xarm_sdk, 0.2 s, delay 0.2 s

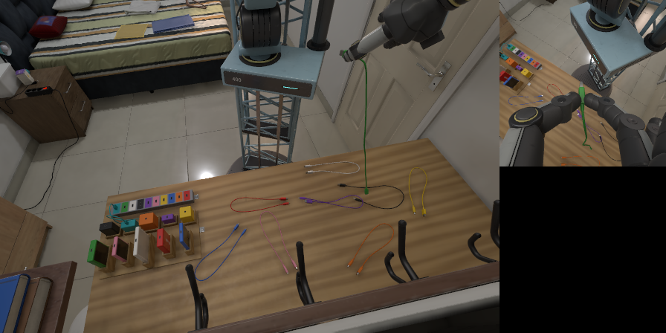R 330 309 718, -31 -55 -77, -87 49 0, 1, tips 0 -14 174, 30 125 157, 0 11 178, -30 114 166. Camera 904 253 1016, -54 -21 -81, -31 95 -4
arm.set_servo_cartesian([329.9, 308.8, 718.1, -179.8, -39.4, -119.4])
arm.set_gripper_position(8)
arm.move_thumb(0.0, -14.0, 174.2)
arm.move_index(30.3, 124.9, 156.9)
arm.move_middle(0.0, 10.7, 177.7)
arm.move_ring(-30.3, 113.9, 166.0)

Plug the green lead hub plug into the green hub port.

arm.set_servo_cartesian([330.5, 312.1, 726.0, -180.0, -39.9, -119.5])
arm.set_gripper_position(0)
arm.move_thumb(0.0, 14.7, 157.5)
arm.move_index(30.3, 126.2, 155.8)
arm.move_middle(0.0, -36.4, 144.6)
arm.move_ring(-30.3, 118.4, 162.2)
